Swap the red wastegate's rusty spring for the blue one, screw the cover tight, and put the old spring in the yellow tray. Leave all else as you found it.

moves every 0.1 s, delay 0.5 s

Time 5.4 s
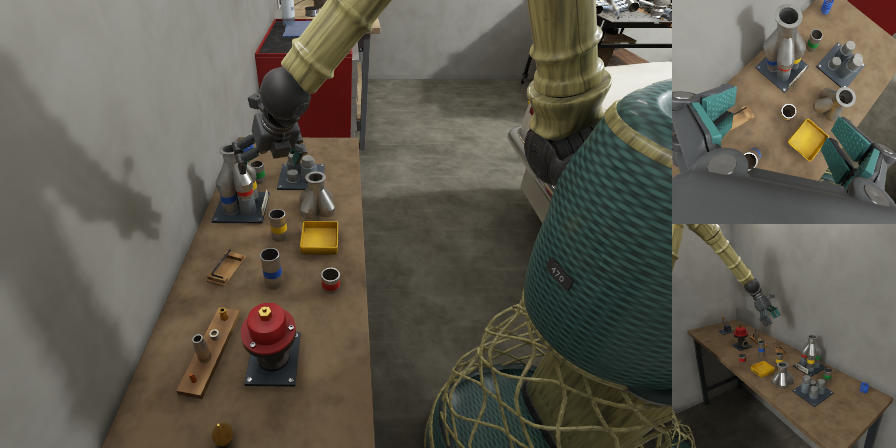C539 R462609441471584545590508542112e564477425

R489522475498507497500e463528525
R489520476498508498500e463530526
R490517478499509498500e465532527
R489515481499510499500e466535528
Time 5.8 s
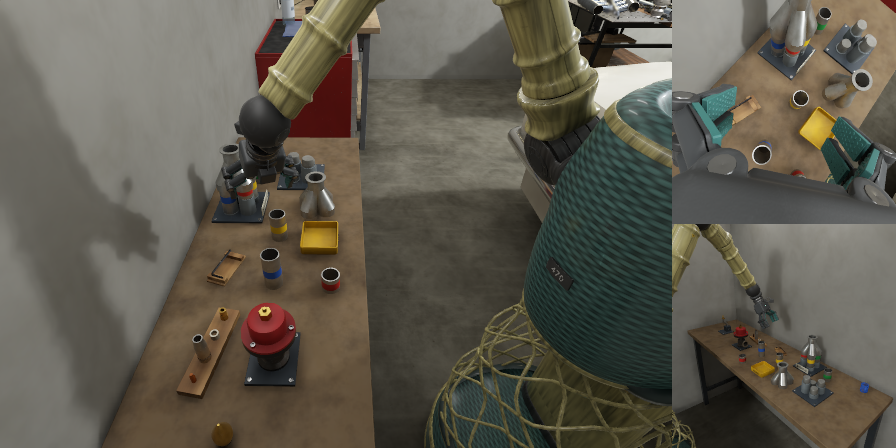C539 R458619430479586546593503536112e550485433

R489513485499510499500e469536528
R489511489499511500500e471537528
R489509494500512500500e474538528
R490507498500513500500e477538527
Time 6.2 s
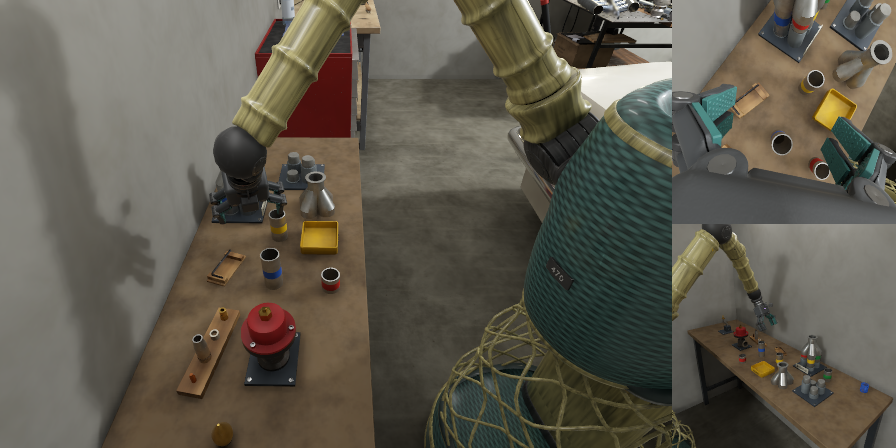C539 R453628420489588546597500524112e534498444

R490506501500513500500e480537526
R490504505501512501500e483535525
R491503508501512501500e486532523
R492503510501512500500e489529521
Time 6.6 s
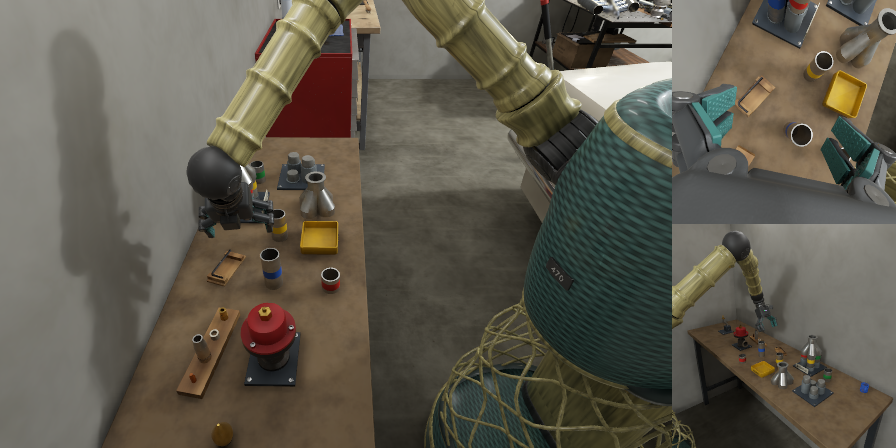C539 R448633415498588547600499507112e521514456

R494502511501511500500e491526518
R495501511502510500500e494523516
R496501510502508500500e496519513
R497501509501506500500e497515511
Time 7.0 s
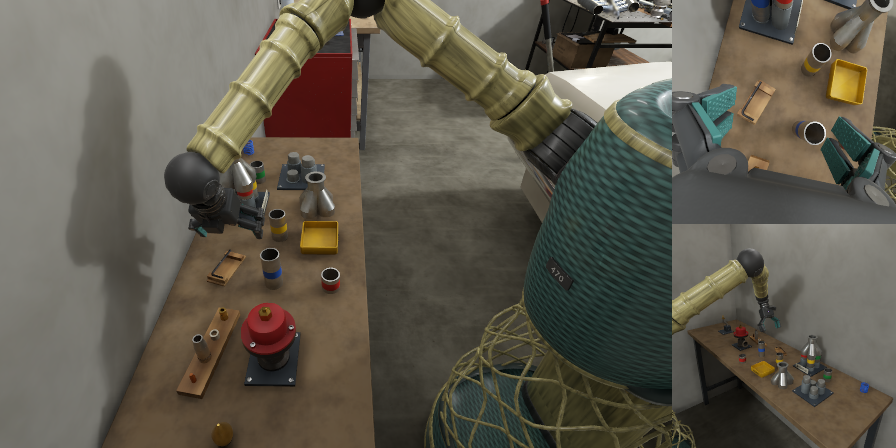C539 R444635418507588547599499487112e514529467

R497500507501505501500e498511509
R499500504e499507506
R500500501500501500500
hold
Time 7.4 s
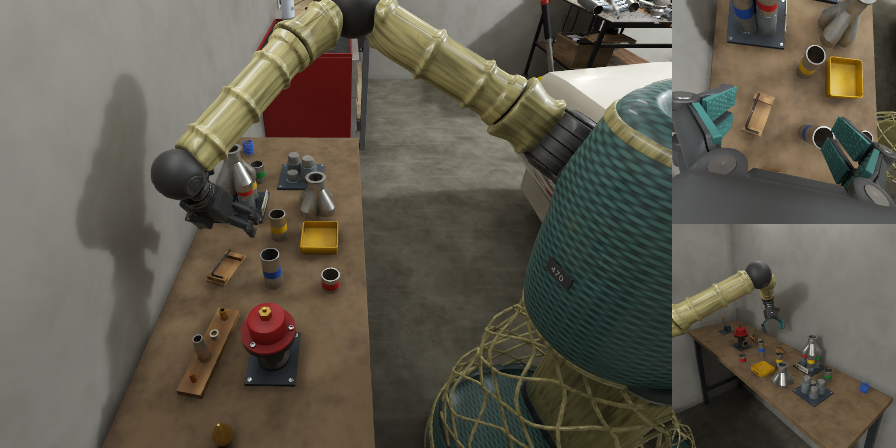C539 R441636422514587547596499472112e511540474

hold
R494505500501500500496
R487511500500500500469
R485516499500500500500
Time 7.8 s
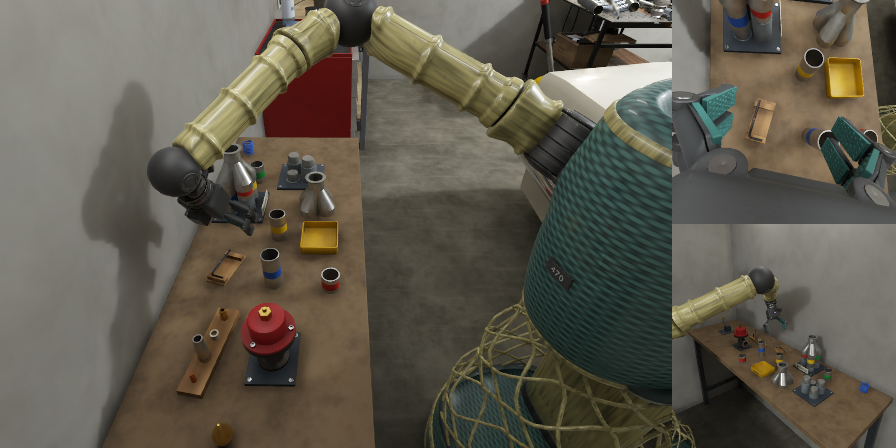C539 R440636425516587547595500467112e510543477

R488517499500500500461
R490516499
R490516499500500500465e493512494
R488519499e492515493
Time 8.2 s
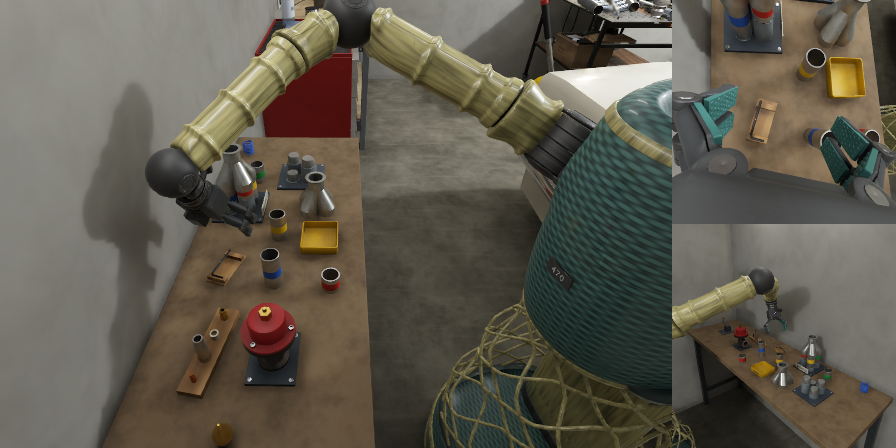C539 R438638425516587547594500467094e509544475

R487525500e491517491
R488526500e492516491
R491523499e493515493
R495514499
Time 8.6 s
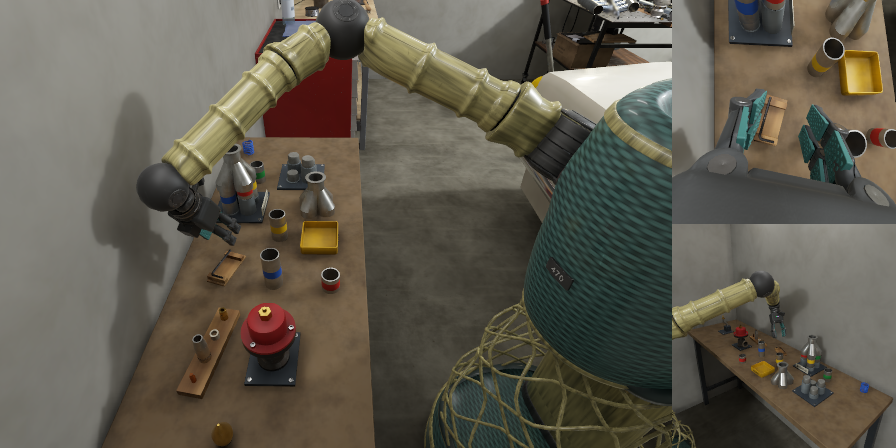C539 R433646425517587547594499467044e505549471

R498507500
hold
hold
hold
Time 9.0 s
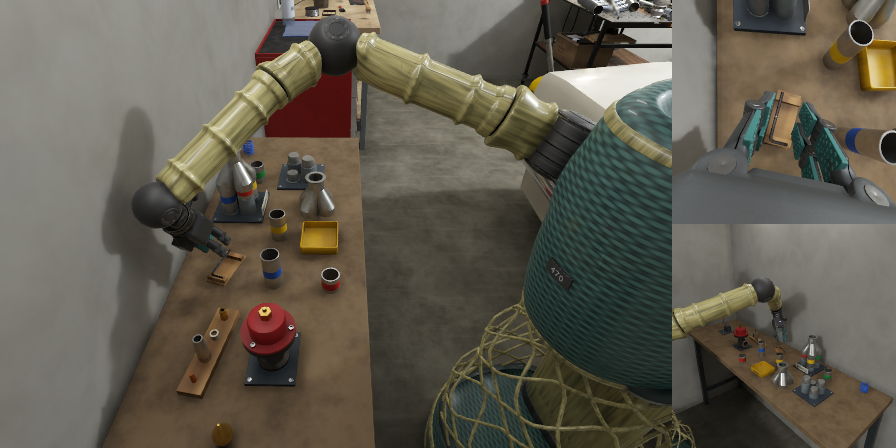C539 R427656425517586547594499467035e501557467

hold
hold
R501499499
hold
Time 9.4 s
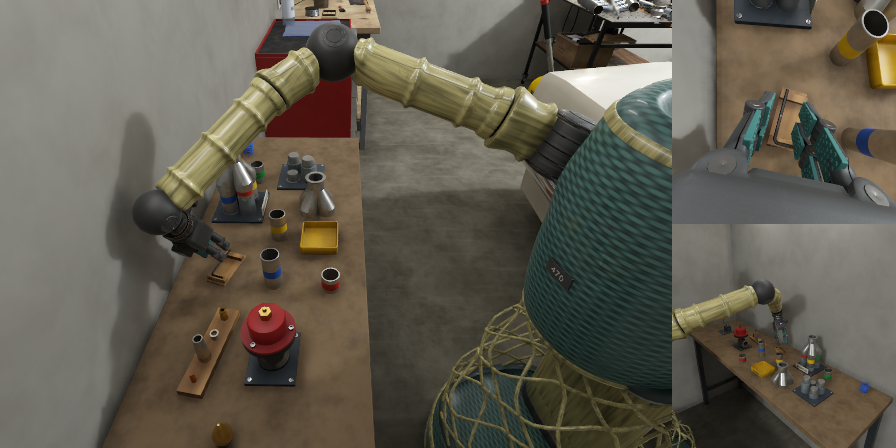C539 R427658425517587547594500467035e501558467

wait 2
R500509499500500500492
R500518498500500500488
R500520499
R500517499500501501500
R500513500e497509499
R500510500500500500500e498509501
R500506500
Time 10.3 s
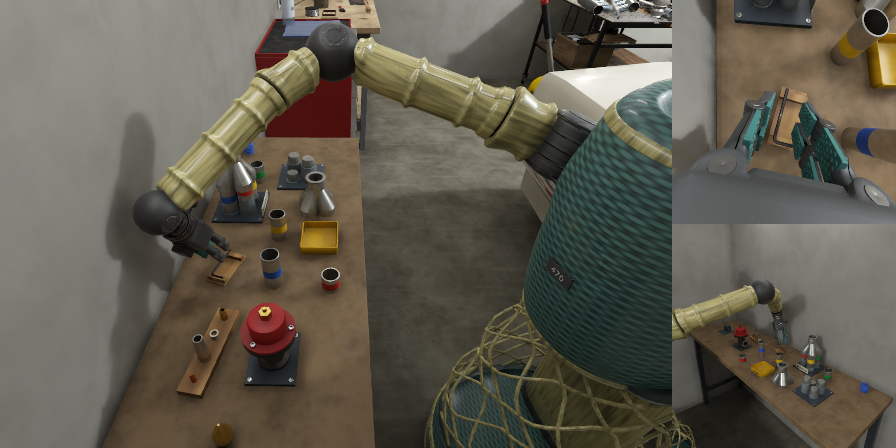C539 R427661425517587547594500467030e500559466

hold
hold
R501499499500500500478
hold
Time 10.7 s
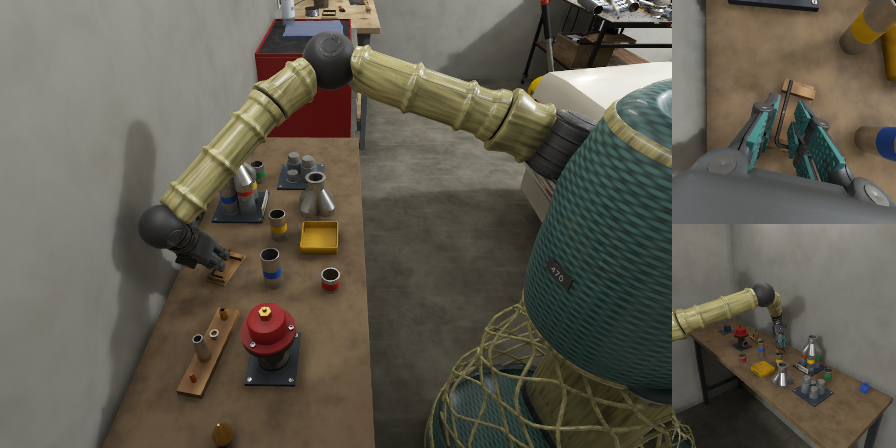C539 R427668424517587547594500466023e499563465

hold
R500499500
hold
hold
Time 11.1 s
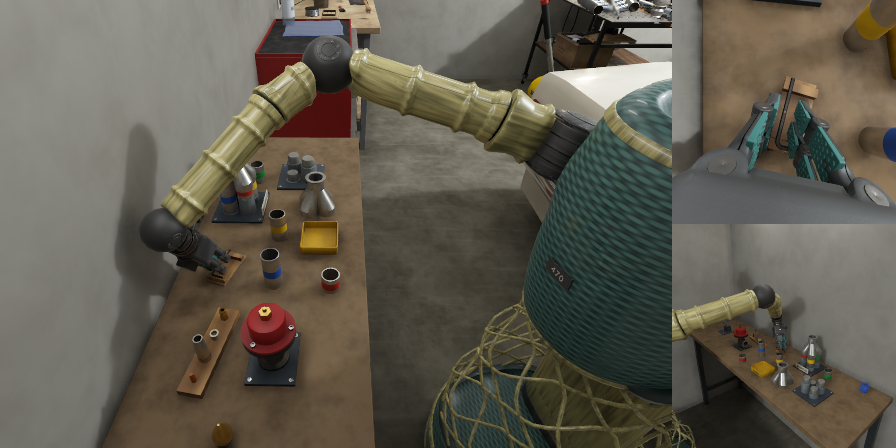C539 R427669424517587547594500466023e499563465

hold
R500494500
R501487499
R506479493496499501500
R512475485491499502500
R521473475481497503500e517486539
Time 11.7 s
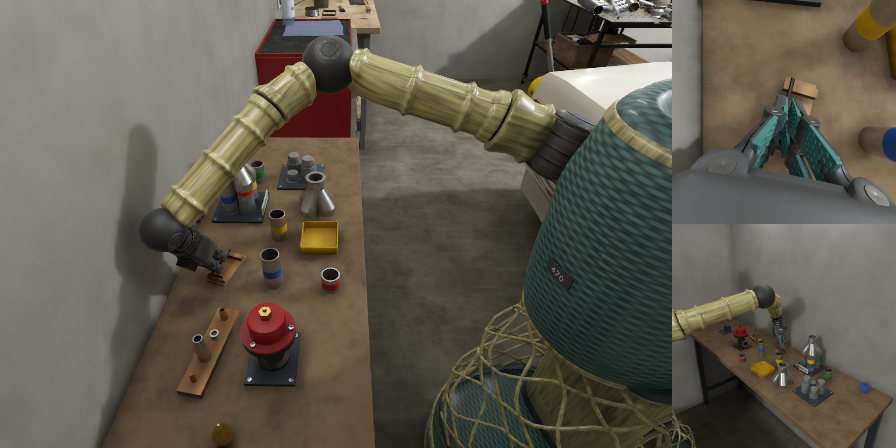C539 R427669424517587547594500466005e499563465

R527472467471496505500e525491558
R529471465463495506500e531503571
R530472463458494506500e534517575
R529472463456493507500e536528573
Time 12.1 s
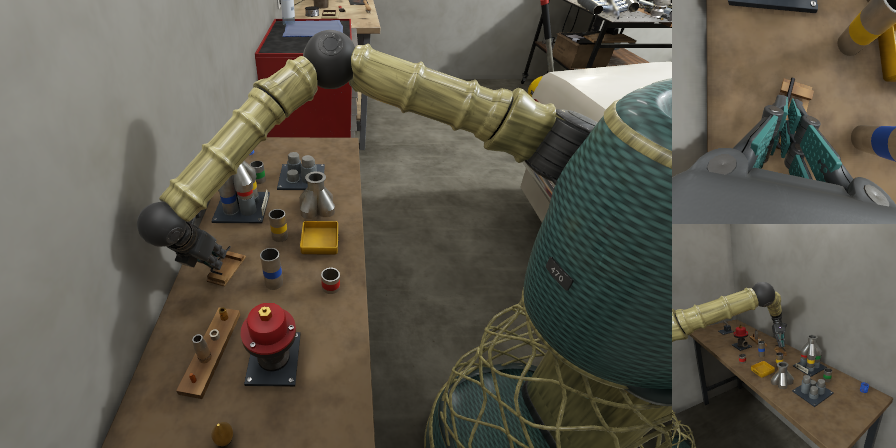C539 R428663422515589544595500467005e502558469

R529473463456493507500e535537566
R530471462455494507500e533543557
R530470462456494506500e530547548
R530472463461494506500e524545536
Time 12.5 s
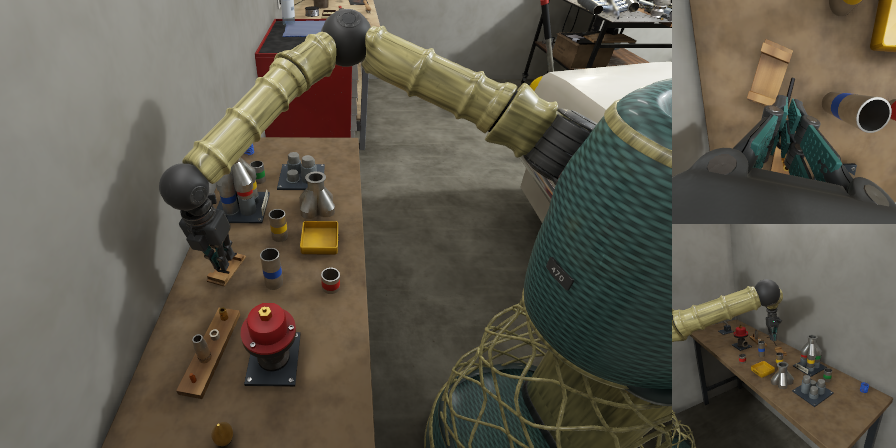C539 R439651408505600502597495475005e514558496

R529475465467495506500e517540524
R522487474478497504500
R514499484488498501500
R507504491494499500500
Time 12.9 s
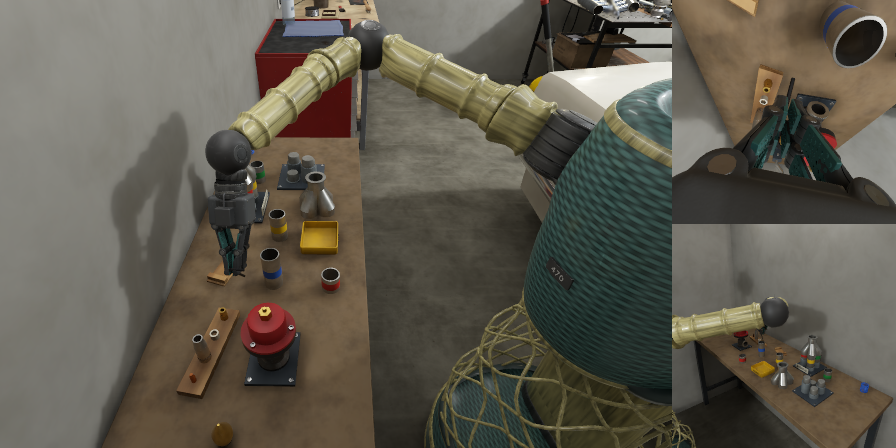C539 R452639392497582443599495488005e527574519

R504503496
hold
R501500499
R500500499
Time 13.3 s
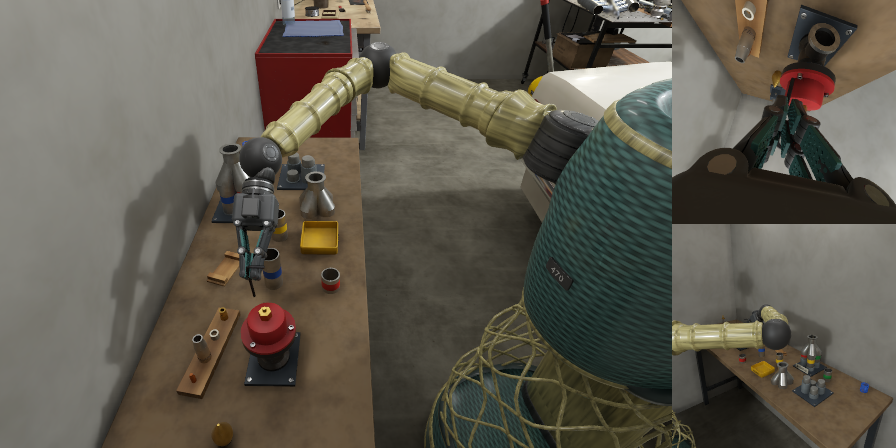C539 R462631379496553415600500496005e531586526

hold
hold
hold
R501504497
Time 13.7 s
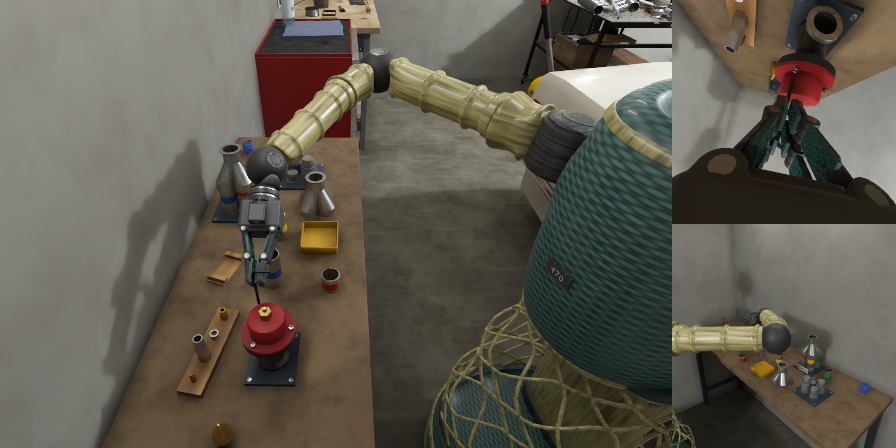C539 R464632378497550414600500496005e532587526

R501508495
R501507496
R501504499
R501502500
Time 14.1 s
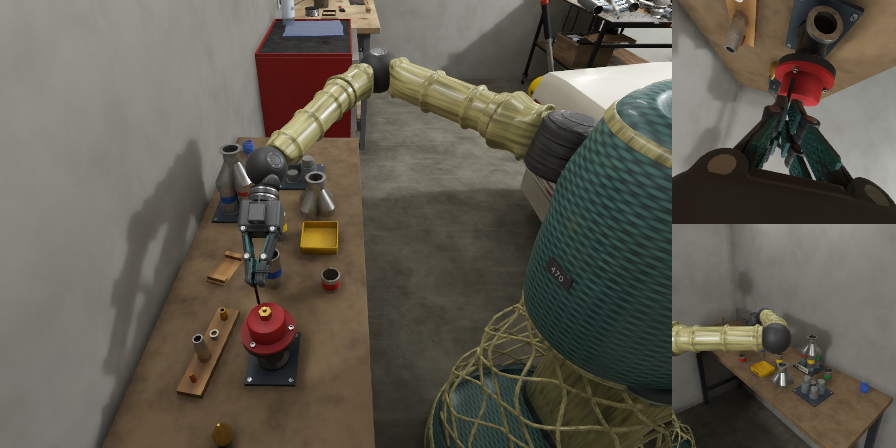C539 R463632378497550414600500496005e532587526

R500502499
R500502499
R501503499
R501503500
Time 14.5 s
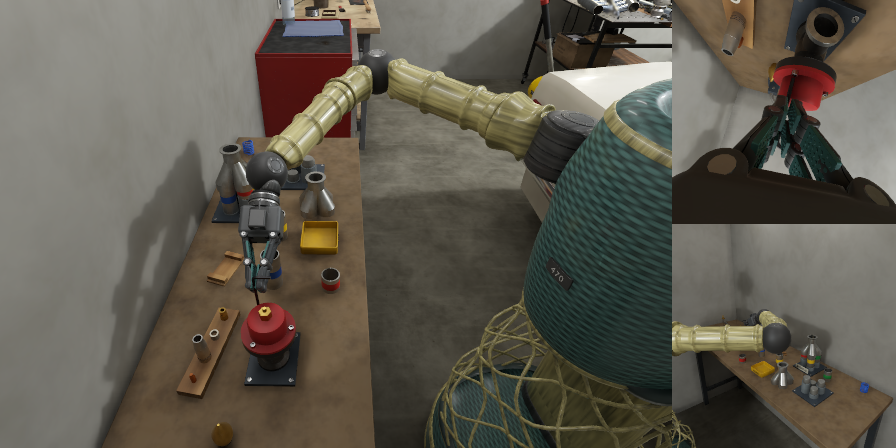C539 R464635376497550414600500496005e531588525

hold
R500502500500500500500
hold
hold
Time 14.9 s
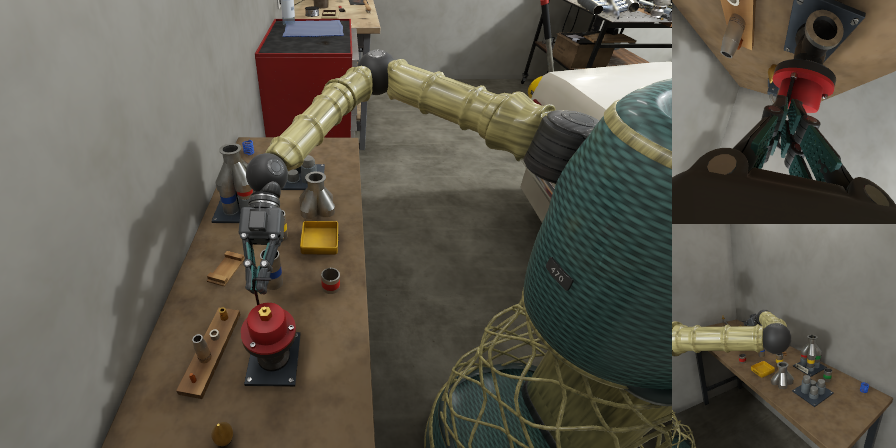C539 R464636376497550414600500496005e530588525

R501500499500500500512
R501498501500499500524
R501492510502497502500
R501485519505493504500
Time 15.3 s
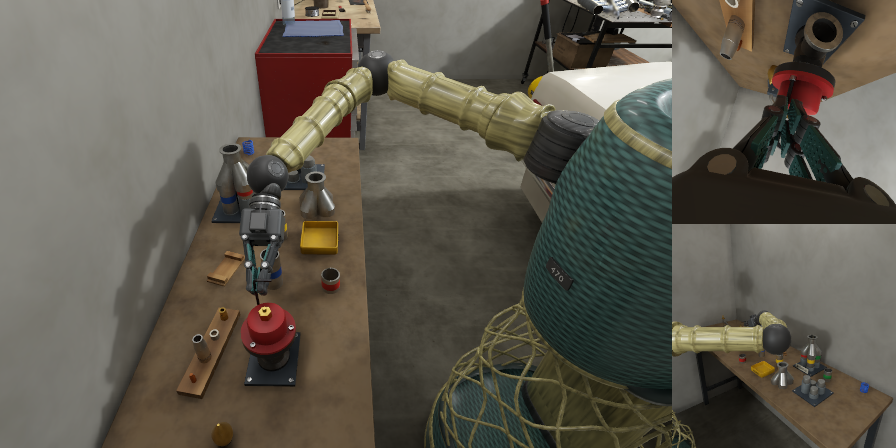C539 R464636377496550413600500496005e531589525

R501480518511483510500
R501480512517472516500
R500480506520467518500e477477474
R501481502521466519500e474474468
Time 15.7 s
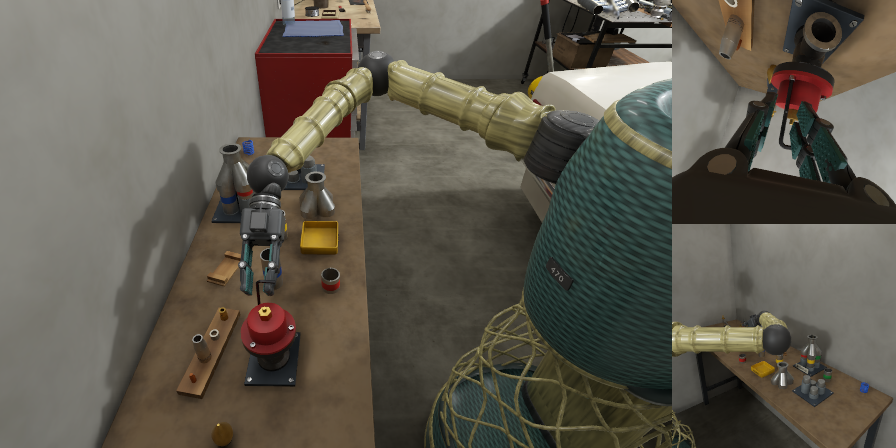C539 R464635378498551414600501498030e532588526

R502482499521466519500e474471465
R502484496521466519500e475470462
R503487491521466519500e476468459
R504490487521466519500e478468458
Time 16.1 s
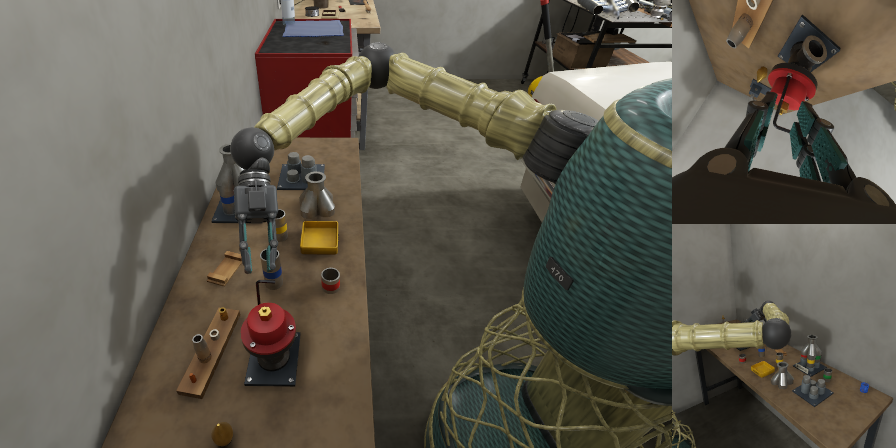C539 R464627384514569429592517534030e528581521

R505492483521466519500e480468456
R506496481520468518500e483471457
R506498480515476514500e487477463
R506497480510484509500e490484471
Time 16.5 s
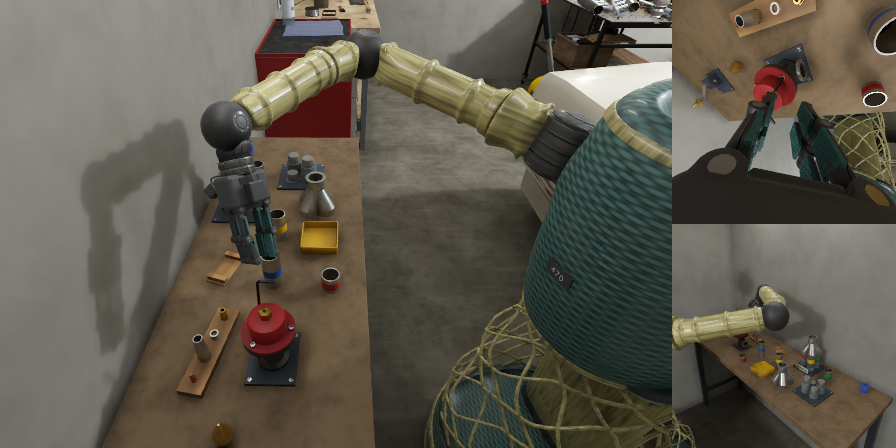C539 R465620383519591462557521579030e518569506

R505498486506491505500
R503500493503496503500
hold
hold
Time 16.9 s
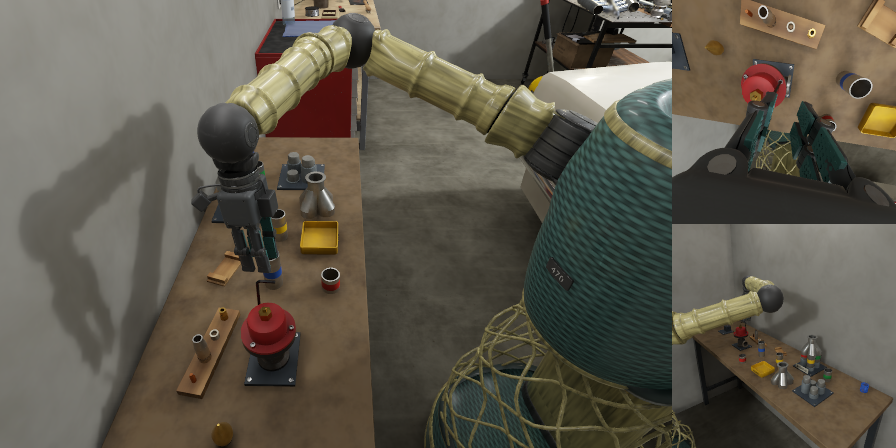C539 R467618375505600494513505599030e511557490

hold
hold
R501509499500499503494
R502518498501499506491
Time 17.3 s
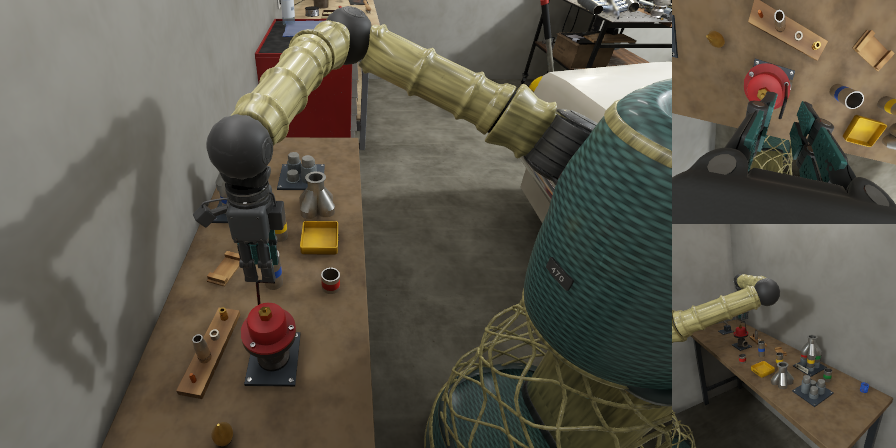C539 R469618372500600500504500600030e509554484

R502519499501499505500
R500515499501499503497e498506500
R500513500e497509500
R500512500500500500500
R500507499
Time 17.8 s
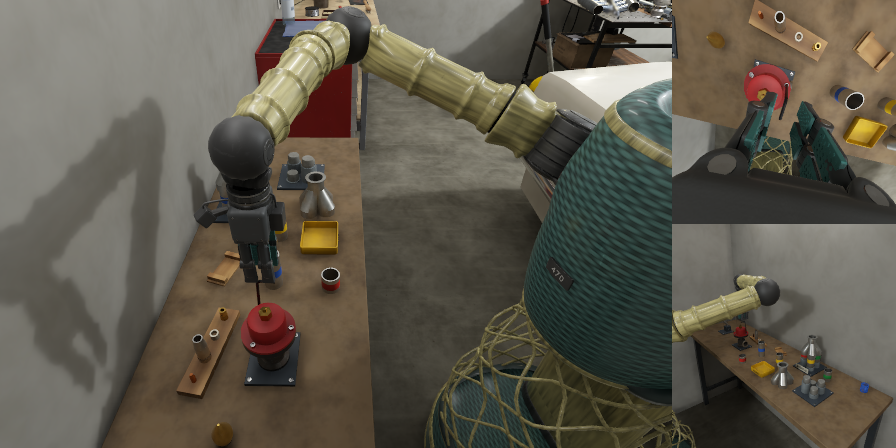C539 R469619372498600500503500600030e509554484

R500502499
hold
R500500500500500500482
hold
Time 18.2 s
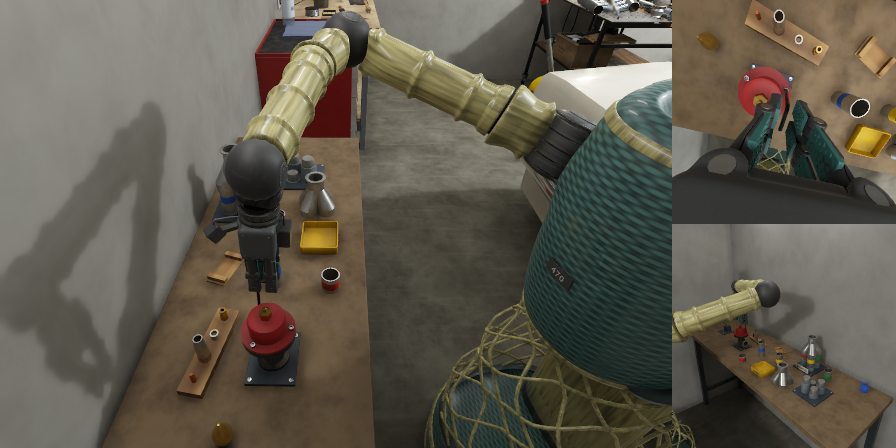C539 R469627371493600502502498600018e508557484

hold
hold
hold
hold
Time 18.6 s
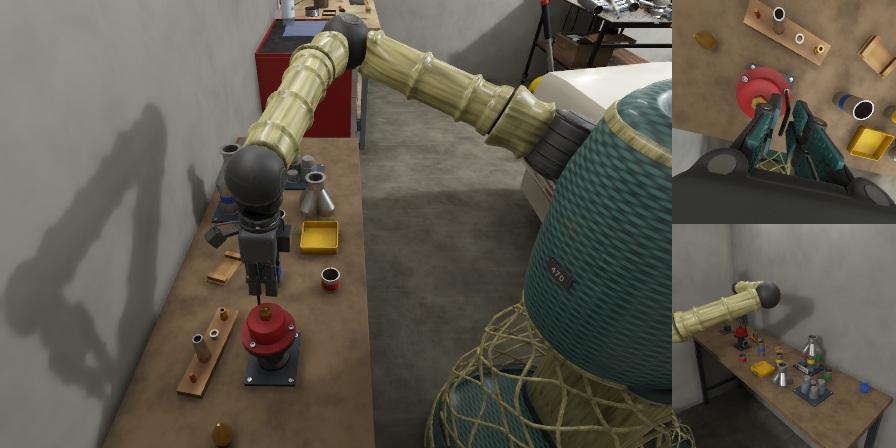C539 R469628371493600502503499600018e508558484

R498499500499500496500
R495498501498500493500
R496495500499500494500
R498493499500502498500
R498494497500511501500
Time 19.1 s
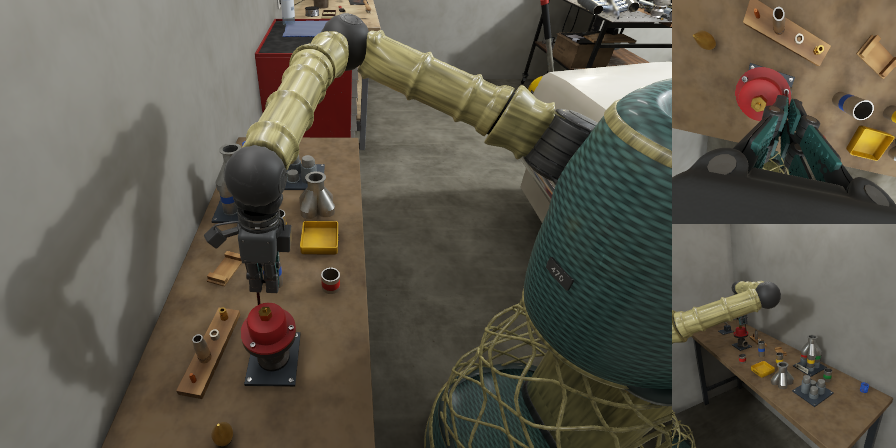C539 R469629371493600502503499600004e508558484

R496497495500523501500e499496495
R493499492500537500500e497495490
R490499489500548500500e497491486
R488498487500552501500e498487484
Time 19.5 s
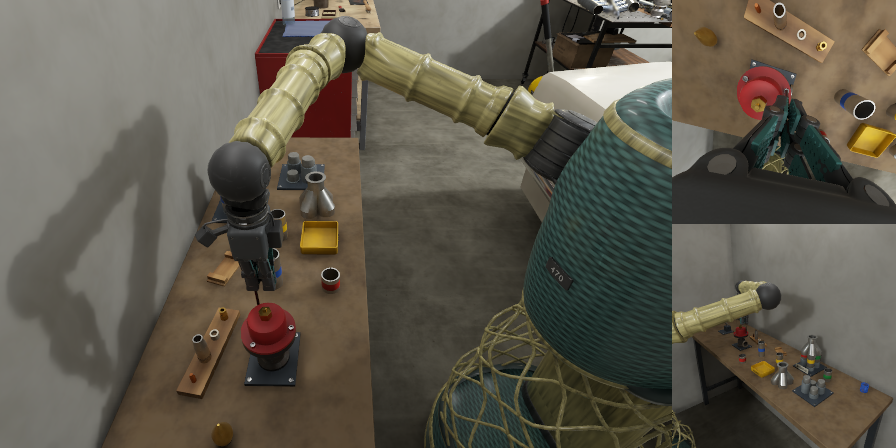C539 R467627372501600500504500600004e507558484

R489498487500553501500e498487483
R488498488500554500500e497490483
R488500489500553500500e498489483
R489500489500553501500e499488484
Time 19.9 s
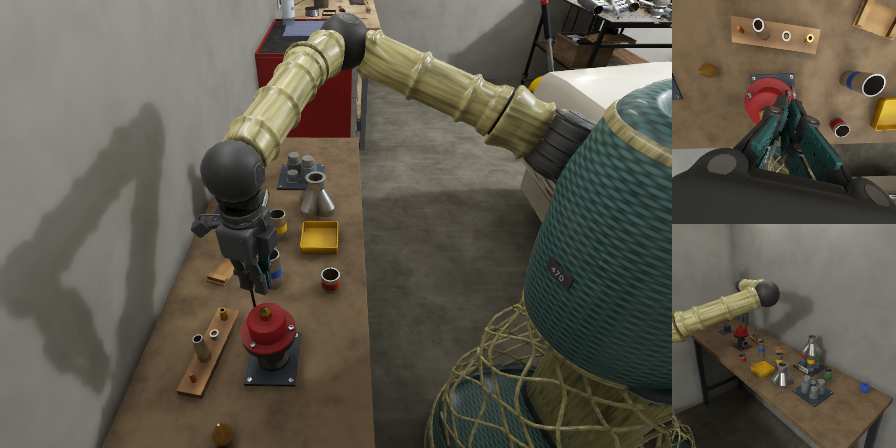C539 R464626368500600500553500585004e506555480

R491498489500554501500e500487484
R493498490500553501500e501486485
R493500492500553501500e501487486
R495500493500553500500e502486487
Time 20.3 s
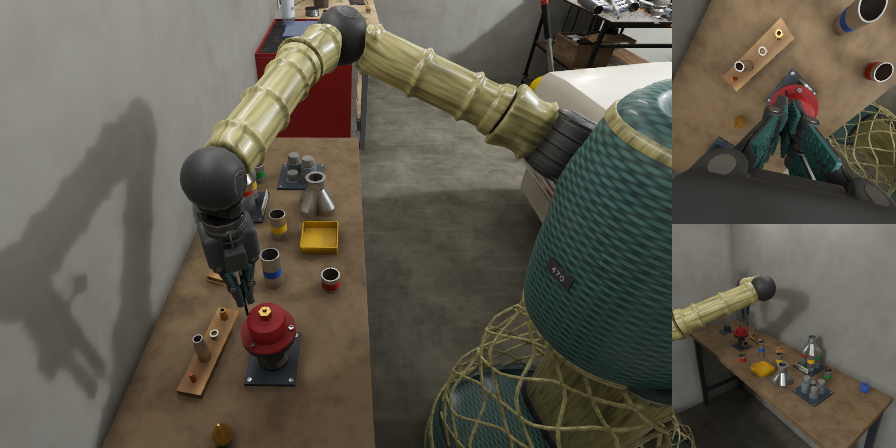C539 R459626363501600500598499521004e505550472

R498501494499553500500e503485488
R500500495500554501500e505484489
R502499496500554501500e505484490
R505500497500552500500e506483491
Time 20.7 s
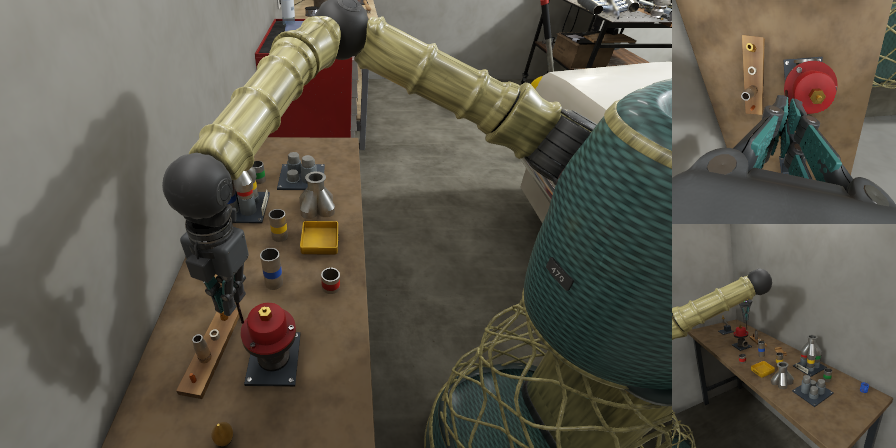C539 R455625359500600500583501444004e505545465

R506501498500551500500e507482491
R508501499500551500500e509481491
R510500499500551500500e510479491
R511500499500546500500e510480492
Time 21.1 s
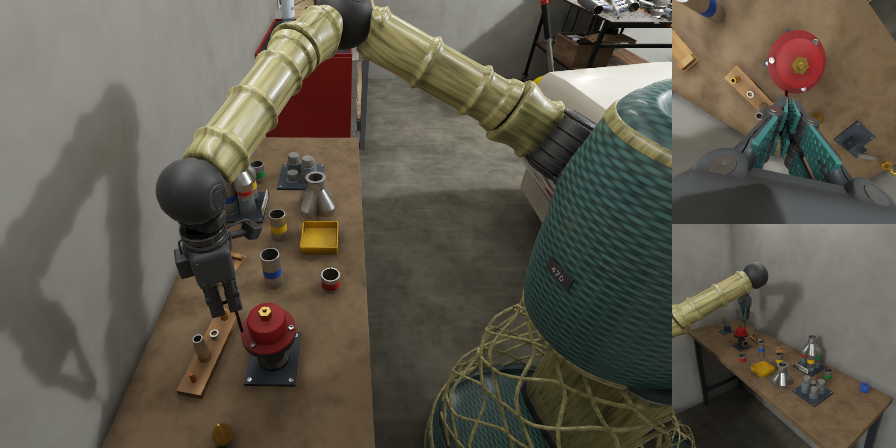C539 R455626357500600500517500401004e507538460

R511501499500540500500e509482492
R508501499500530500500e507487494
R505500500500518500500e505491496
R503500500500509500500e502496498
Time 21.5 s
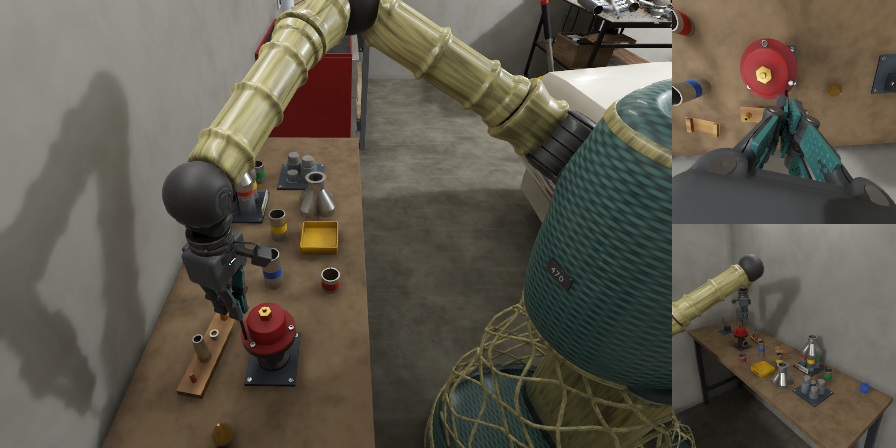C539 R458626356500600500444500417004e511529456

hold
hold
R500501499
R500502498501500500500
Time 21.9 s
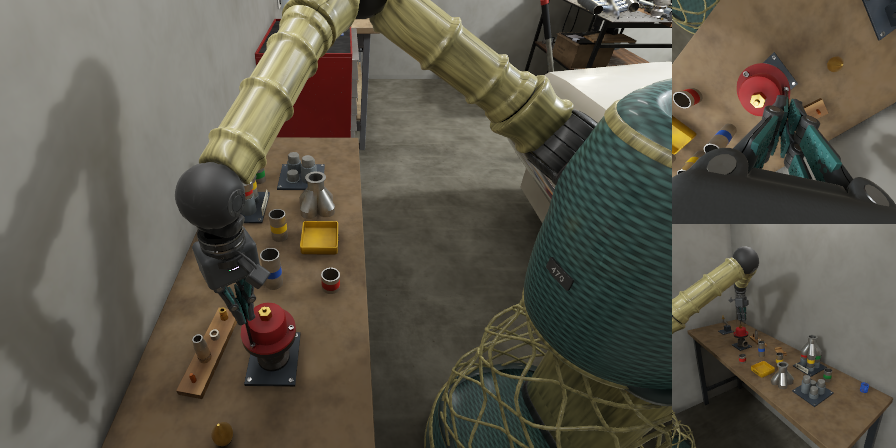C539 R461626356500600500413500451004e514523453

R500504498
R500505498
R500504500
hold
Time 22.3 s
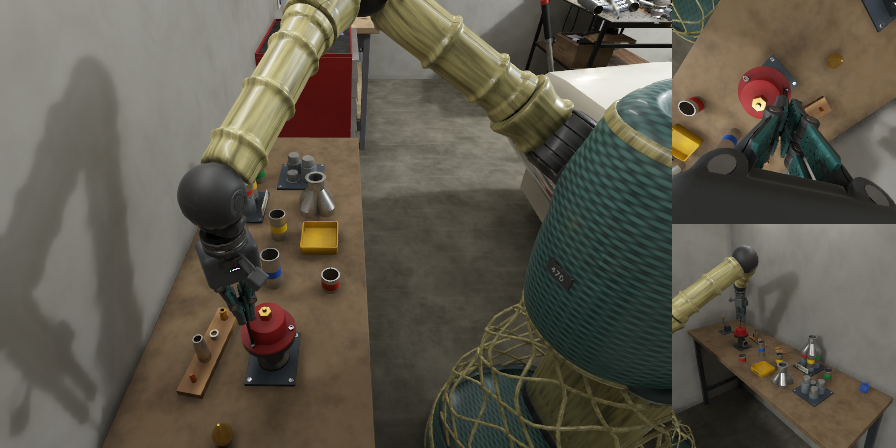C539 R461627356500600500412500453004e514523453

hold
hold
R500502499500492501500
R499502499500487501500
